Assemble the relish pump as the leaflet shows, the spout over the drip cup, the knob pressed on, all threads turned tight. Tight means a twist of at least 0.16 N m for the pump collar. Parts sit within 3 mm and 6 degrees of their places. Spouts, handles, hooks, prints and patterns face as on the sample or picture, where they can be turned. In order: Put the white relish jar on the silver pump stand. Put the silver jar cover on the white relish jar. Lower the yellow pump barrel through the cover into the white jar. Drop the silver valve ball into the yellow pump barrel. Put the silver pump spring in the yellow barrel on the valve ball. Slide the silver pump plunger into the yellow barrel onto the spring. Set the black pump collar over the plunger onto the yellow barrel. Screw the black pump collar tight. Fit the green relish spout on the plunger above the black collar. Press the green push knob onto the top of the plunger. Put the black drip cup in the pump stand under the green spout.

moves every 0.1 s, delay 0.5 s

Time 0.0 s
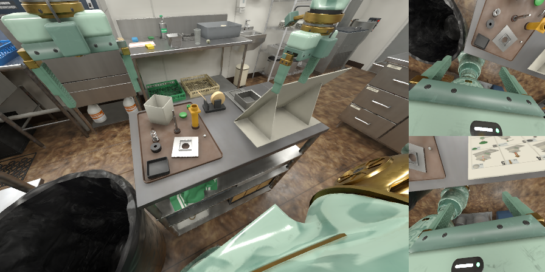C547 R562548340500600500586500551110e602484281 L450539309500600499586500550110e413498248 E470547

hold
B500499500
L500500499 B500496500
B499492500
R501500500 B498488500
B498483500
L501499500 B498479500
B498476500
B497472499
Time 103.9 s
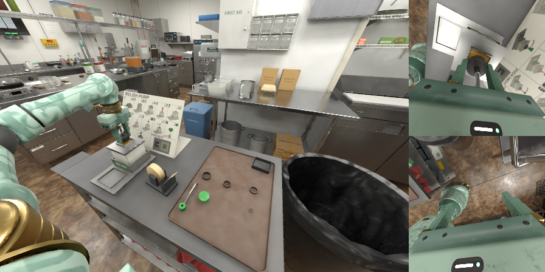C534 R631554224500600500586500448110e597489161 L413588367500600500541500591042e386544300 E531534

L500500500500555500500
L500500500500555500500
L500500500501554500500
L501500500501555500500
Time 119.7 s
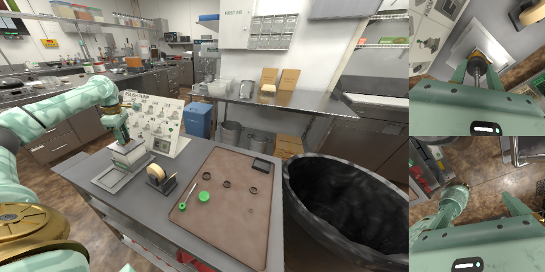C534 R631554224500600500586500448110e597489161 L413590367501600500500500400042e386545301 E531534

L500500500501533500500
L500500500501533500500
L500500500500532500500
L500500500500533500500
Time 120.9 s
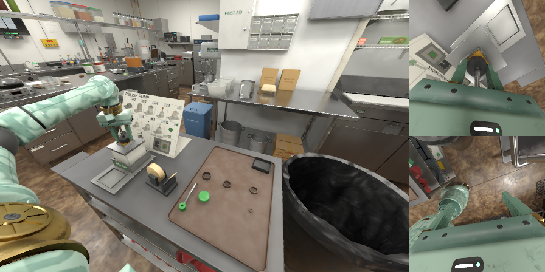C534 R631554224500600500586500448110e597489161 L413590367500600500401500485042e386545301 E531534

L500500499501533500500
L500500499500531500500
L500500499500519500500
hold
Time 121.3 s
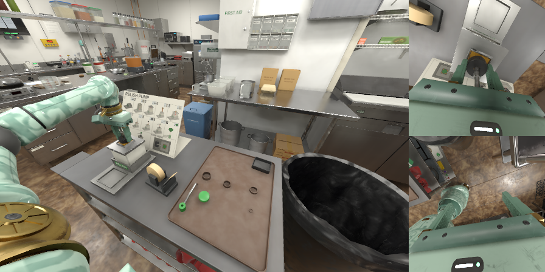C534 R631554224500600500586500448110e597489161 L413590367500600500408500538042e386545301 E531534

hold
hold
L500500500500500500510
hold
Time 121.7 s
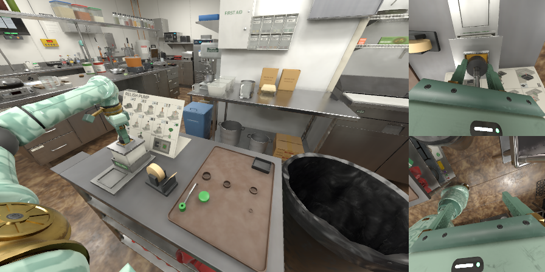C534 R631554224500600500586500448110e597489161 L413590367500600500429500570042e386545300 E531534

hold
hold
L500499499500489499500
L500499499500469499500
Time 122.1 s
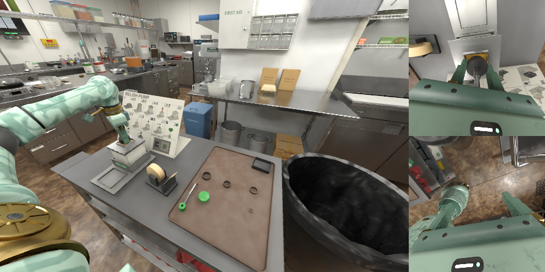C534 R631554224500600500586500448110e597489161 L413590367500600500430500572052e386545300 E531534

L500499500500453500500
L500500500499448500500
L500500500499448499500
L499500500500448499500
L499499499500448500500
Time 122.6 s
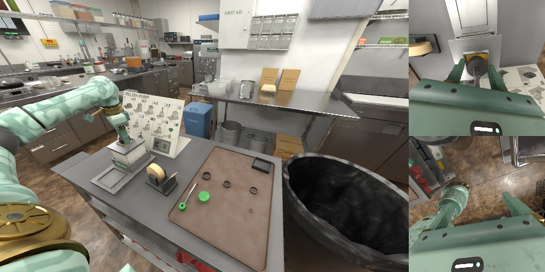C534 R631554224500600500586500448110e597489161 L413590367500600500423500563052e386545300 E531534

L500499499500447500500
L500499500500447500500
L500500500499447500500
L500500500499448499500
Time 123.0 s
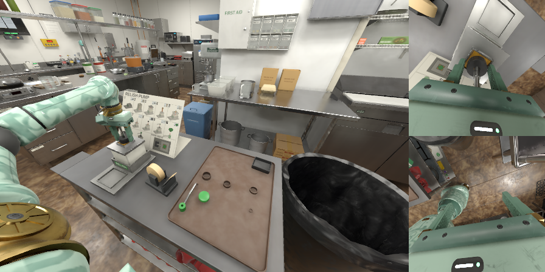C534 R631554224500600500586500448110e597489160 L413590367501600500400501504052e386545301 E531534

L500500500500448500500
L500499499500447500500
L500499499500448500500
L500500500500447499500
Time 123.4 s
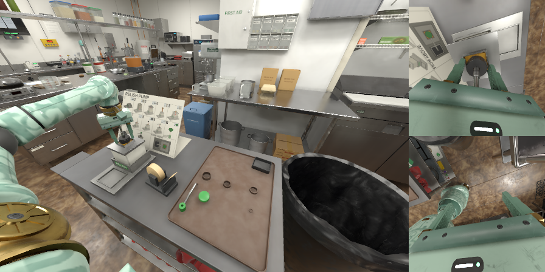C534 R631554224500600500586500448110e597489161 L413590367500600500425500434052e386545300 E531534

L500500500499448499500
L499500499499447499500
L500499499500447500500
L500499500500448500500
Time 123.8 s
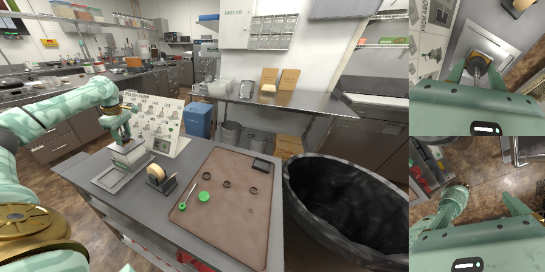C534 R631554224500600500586500448110e597489161 L413590367500600500491500400052e386545301 E531534

L500500500500448500500
L500500500499453499500
L500500499499464499500
L500499500500477500500
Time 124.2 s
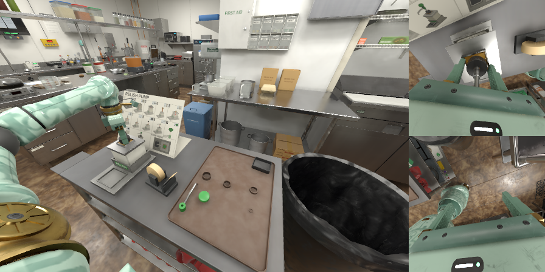C534 R631554224500600500586500448110e597489160 L413590367501600500570500429052e386545300 E531534

L500499500500489500500
hold
hold
L499500499500500500486
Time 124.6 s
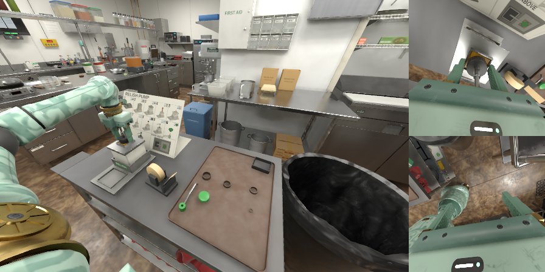C534 R631554224500600500586500448110e597489161 L413590367501600500600499491052e386545301 E531534

hold
hold
L500500500
hold
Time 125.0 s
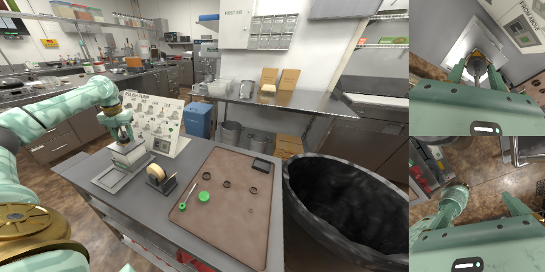C534 R631554224500600500586500448110e597489161 L413590367501600500600500506052e386545301 E531534

L500500500500501500495
hold
hold
hold
hold
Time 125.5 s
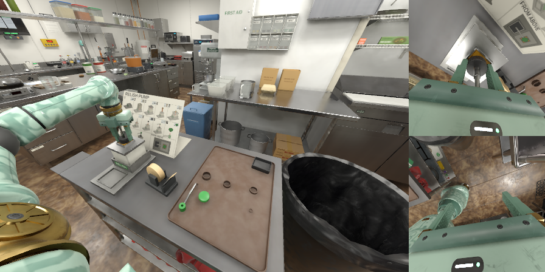C534 R631554224500600500586500448110e597489161 L413590367500600500600500506042e386545301 E531534

hold
L500501500
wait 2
L500501500500513500500
L500501500501526500500
L500501500501532500500
L500501500500532501500
L500501500500533501500
L500501500500533500500
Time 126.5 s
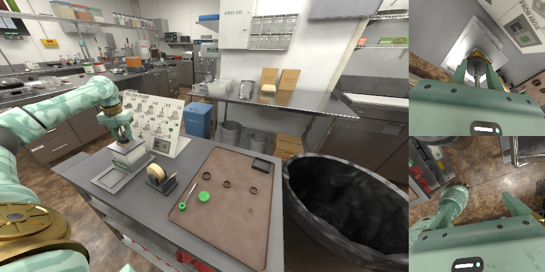C534 R631554224500600500586500448110e597489161 L413590367500600500600500504042e386545301 E531534

L500501500500533500500
L500501500500532501500
L500501500501533501500
L500501500501533500500
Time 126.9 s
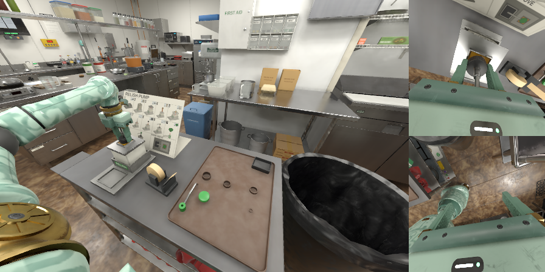C534 R631554224500600500586500448110e597489161 L413590367500600500594500466042e386545301 E531534

L500501500500533500500
L500501500500532501500
L500501500501532501500
L500501500501533500500
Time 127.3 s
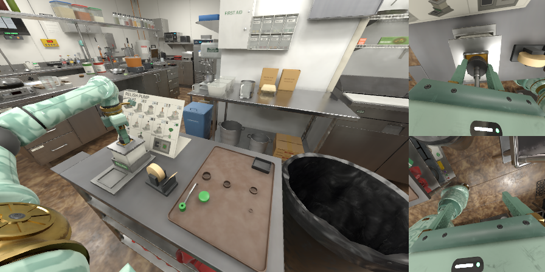C534 R631554224500600500586500448110e597489161 L413590367500600500563500423042e386545301 E531534

L500501500500533500500
L500501500500533500500
L500501500501532501500
L500501500501532501500
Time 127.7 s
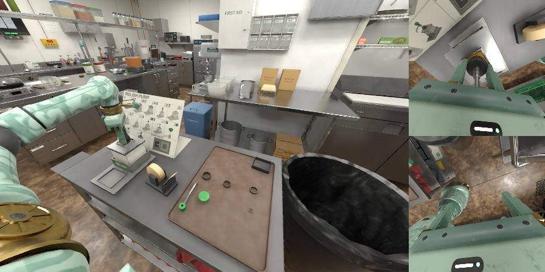C534 R631554224500600500586500448110e597489161 L413590367500600500527500404042e386545301 E531534

L500501500501533500500
L500501500500533500500
L500501500500532500500
L500501500500532500500
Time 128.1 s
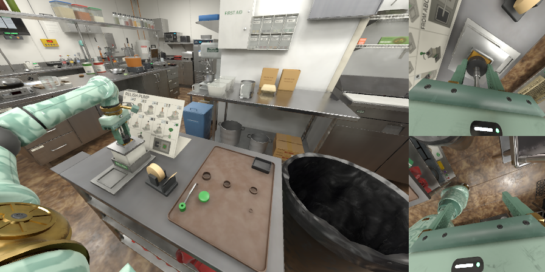C534 R631554224500600500586500448110e597489161 L413590367501600499474500403042e386545301 E531534

L500500500501533500500
L500500500501533500500
L500500500500533500500
L500500500500531500500
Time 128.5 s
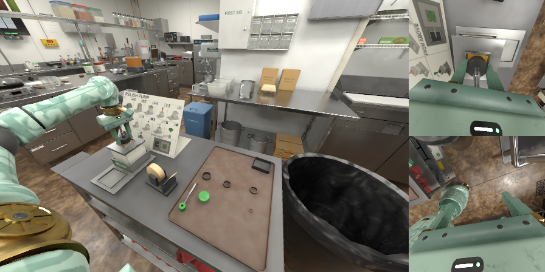C534 R631554224500600500586500448110e597489161 L413590367500600500434500425042e386546301 E531534

L500500499500492500500
hold
hold
hold
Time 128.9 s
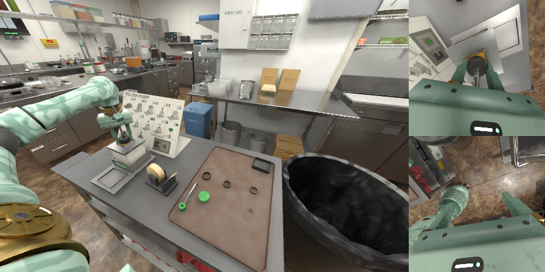C534 R631554224500600500586500448110e597489161 L413590367500600500409500458042e386545301 E531534

hold
L500499500500506500500
L500499500500513500500
L500499500501517500500
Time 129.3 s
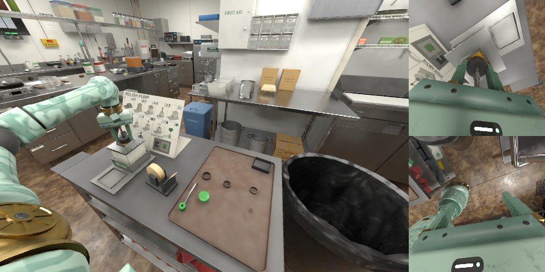C534 R631554224500600500586500448110e597489161 L413590367500600500407500462042e386545301 E531534

L500499500501517500500
L500499500500517500500
L500500499500516500500
L500500500500511500500
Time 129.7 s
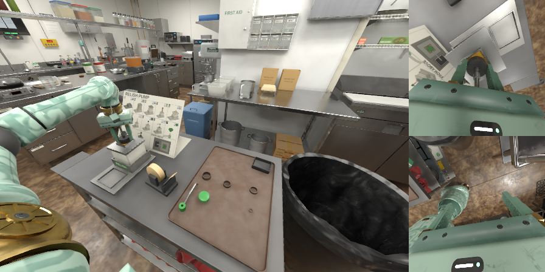C534 R631554224500600500586500448110e597489161 L413590367500600500405500468042e386545301 E531534

hold
hold
L500500500500498500500
L500499500500495500517
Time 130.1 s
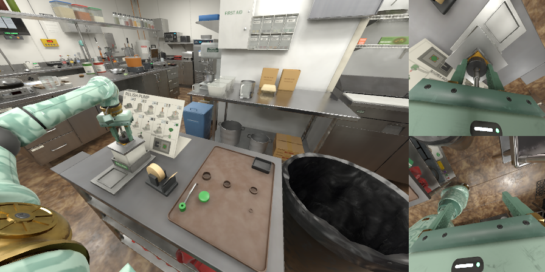C534 R631554224500600500586500448110e597489161 L413590367500600500400500491042e386545301 E531534

L500499500500495500500
hold
hold
L500499499
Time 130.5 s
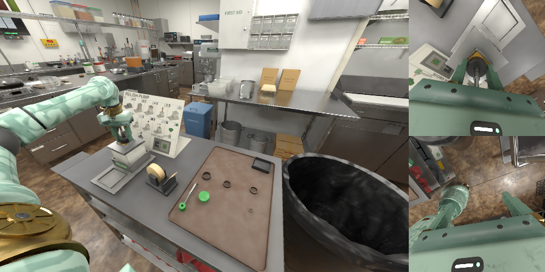C534 R631554224500600500586500448110e597489161 L413590367500600500400500495042e386546301 E531534

L500492499
L501485498
L504483492
L509486483
L517490471
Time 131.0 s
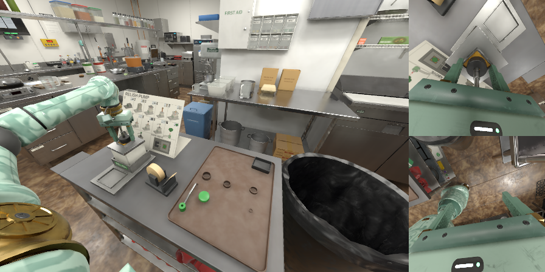C534 R631554224500600500586500448110e597489161 L413590367500600500400500491059e386546301 E531534

L525494461500500500497
L529500456500503499497
L531505457500506499500
L534511458499509499500
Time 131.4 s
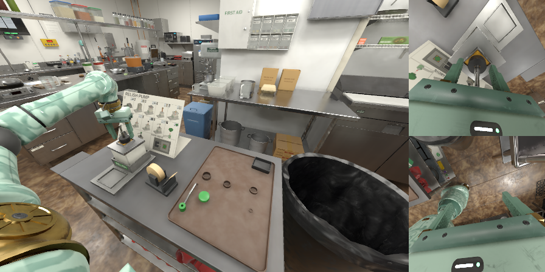C534 R631554224500600500586500448110e597489160 L414586366500600500400500491059e386545300 E531534

L536515460499510500495
L536518463499511500500e500508504
L537521465500512499497e503515510
L538523468500512499500
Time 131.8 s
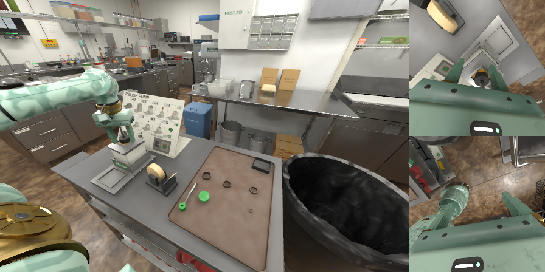C534 R631554224500600500586500448110e597489161 L424583350500600501400500494056e381530290 E531534

L538525470499512499497
L539526472499512500500
L540527474500512500500
L540528477500511499500
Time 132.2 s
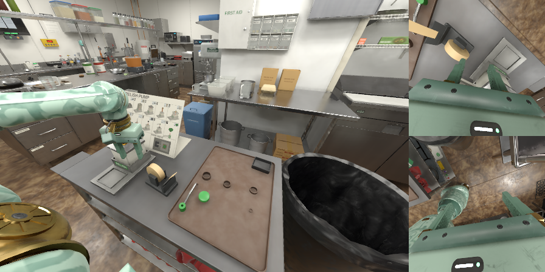C534 R631554224500600500586500448110e597489161 L439590334499600500400499508048e381532291 E531534

L541528479500510499495
L541527481500510500500
L540525484500509500500
L533520489500506500500
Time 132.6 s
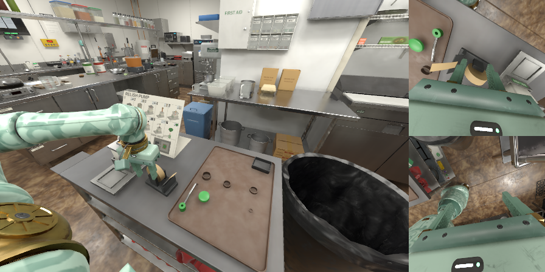C534 R631554224500600500586500448110e597489161 L455600321499600500403499526045e387550302 E531534

L523514493500503500500
L511506496
L504502498
hold
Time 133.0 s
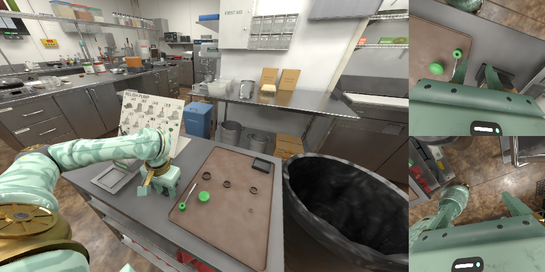C534 R631554224500600500586500448110e597489161 L470611314500600500408500538040e399567310 E531534

hold
hold
hold
L499505499
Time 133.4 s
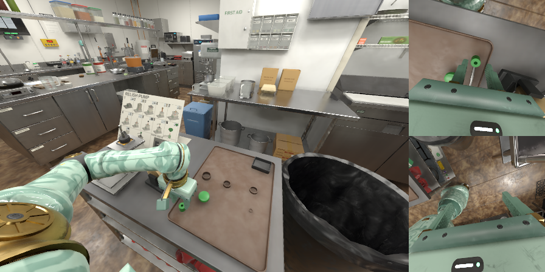C534 R631554224500600500586500448110e597489161 L480617310499600500410499544040e410577314 E531534

L499511498500501500500
L499513498
L499510499
L500505499
L500502499
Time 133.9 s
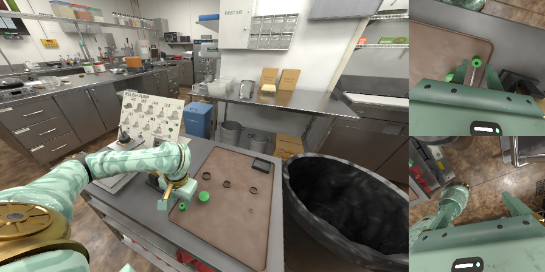C534 R631554224500600500586500448110e597489161 L480618310500600500410500544040e410577314 E531534

hold
L500499500500500500477
L500499500
hold
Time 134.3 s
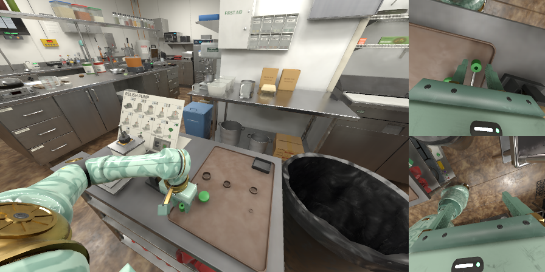C534 R631554224500600500586500448110e597489161 L480622310500600500410500544040e409580312 E531534

hold
hold
L500500500500500499493
L500500500500500499504
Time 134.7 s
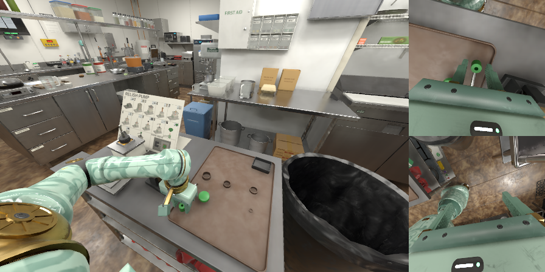C534 R631554224500600500586500448110e597489161 L480622310500600500410500544026e409580312 E531534

L499500500500500500500
hold
hold
hold
L500485500
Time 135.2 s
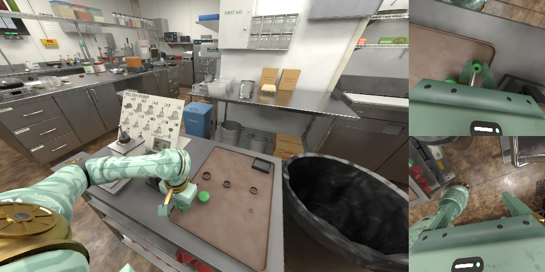C534 R631554224500600500586500448110e597489161 L480622310501600500410500544023e409580312 E531534

L501469500500498500500
L502456504500490500500
L503449508499480500500
L505447515499472500500
L507449521499467500500
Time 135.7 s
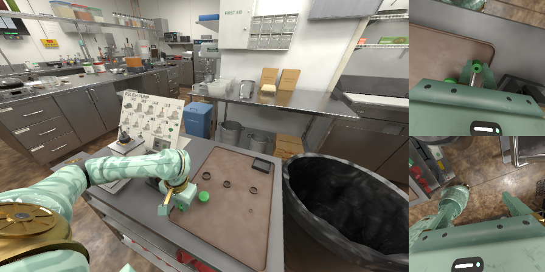C534 R631554224500600500586500448110e597489161 L480620310500600500410500544023e409579312 E531534

L507452529500463500500
L504457535500461500500
L500462540500459499500
L495467544500459499500
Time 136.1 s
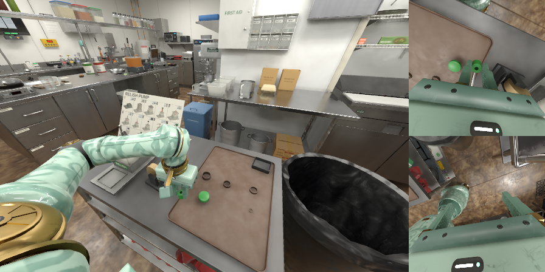C534 R631554224500600500586500448110e597489161 L481603312500600500403500526023e411568318 E531534

L489472544500458500500
L482475543501458500500
L475479541501458500500
L469482538501458500500
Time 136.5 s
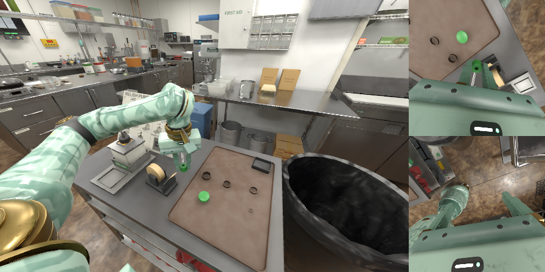C534 R631554224500600500586500448110e597489161 L483584325500600500404500472023e414552324 E531534

L462484534500457500500
L458486530500457500500
L454489526500458500500
L452491522501459501500
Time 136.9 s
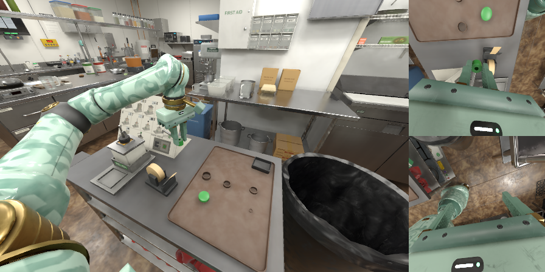C534 R631554224500600500586500448110e597489160 L478572344500600500437500422023e413542323 E531534

L448493519500458501500
L447496516500459501500
L445498512500461500500
L445500509500463500500
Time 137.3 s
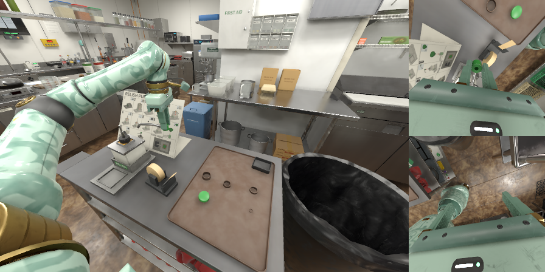C534 R631554224500600500586500448110e597489160 L462566358501600499495499400023e407537319 E531534

L446503506500466500500
L449505504500470501500
L459505501500479501500
L471505500500487501500
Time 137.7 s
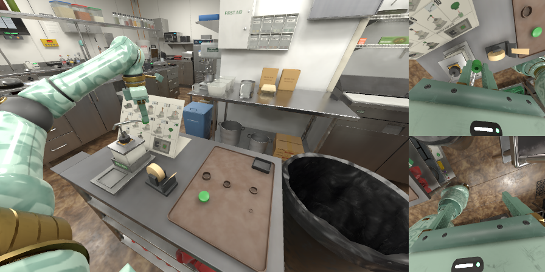C534 R631554224500600500586500448110e597489160 L440564365500600500553500415023e399536314 E531534

L485503500500494501500
hold
hold
hold
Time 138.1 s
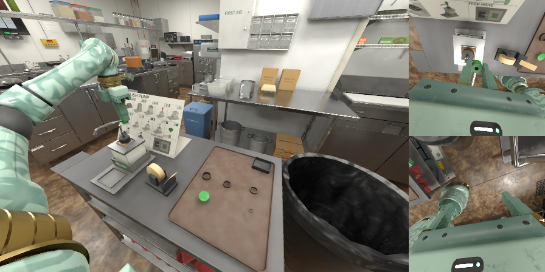C534 R631554224500600500586500448110e597489160 L417565368501600500587499451023e391539306 E531534

hold
hold
L501502500500498500500
L502504500500496499500
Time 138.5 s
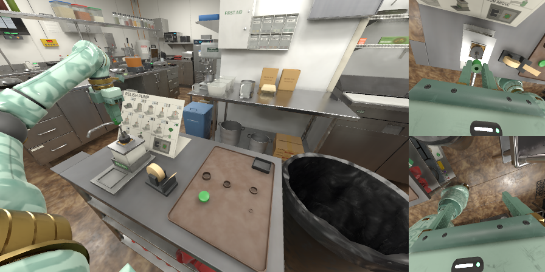C534 R631554224500600500586500448110e597489160 L413566368500600500590500455023e390539305 E531534

L501505500
L500505500501498500500
L500505500
L500505500500500500500
L500505500
L500506500
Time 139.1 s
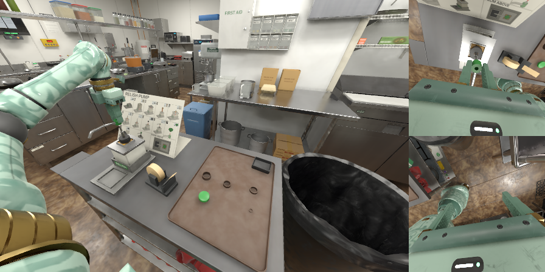C534 R631554224500600500586500448110e597489161 L413567368500600500591500458023e390539305 E531534

L500507499
L500508499
L500509499
L500510499
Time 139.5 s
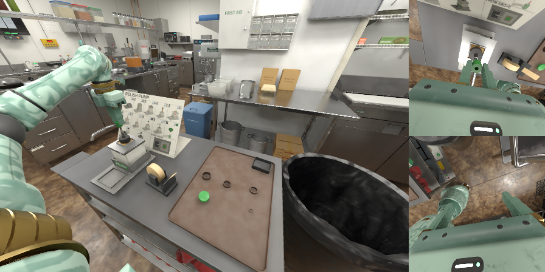C534 R631554224500600500586500448110e597489161 L413569368500600500591500459023e389540305 E531534

L499510500
L499509500
L500509499
L500510499
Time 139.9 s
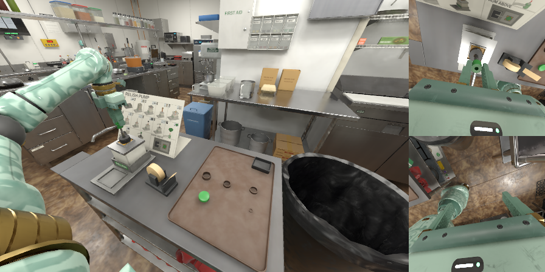C534 R631554224500600500586500448110e597489161 L413571368500600501591500459023e389541304 E531534

L500510499
L499510499
hold
hold
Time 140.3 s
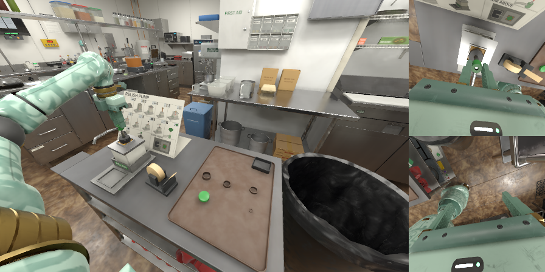C534 R631554224500600500586500448110e597489161 L413573368500600501591500459023e388541304 E531534

L500504499
hold
hold
hold
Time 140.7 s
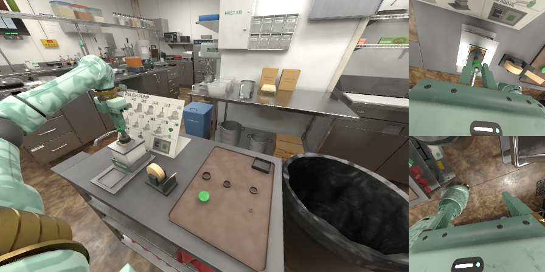C534 R631554224500600500586500448110e597489161 L413576368500600501591500459023e388542303 E531534

L500503499499500500517
hold
L500502500
hold
L500497499
L500489499
L502479498
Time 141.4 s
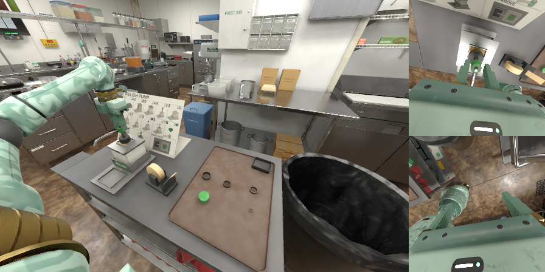C534 R631554224500600500586500448110e597489161 L413576368500600500591500459040e388542303 E531534

L511478493
L521483487
L533494482
L542504479500500500504
